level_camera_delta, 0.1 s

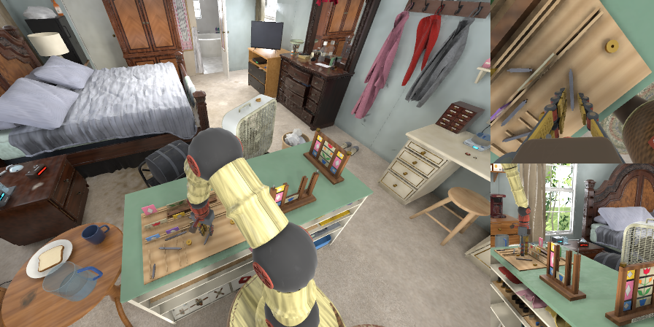R -185 890 443, 0 100 0, 96 0 -29, 24. Base. Camera 949, 0 69 72, 100 0 0

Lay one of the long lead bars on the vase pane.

R500504500500500500500 B500500500
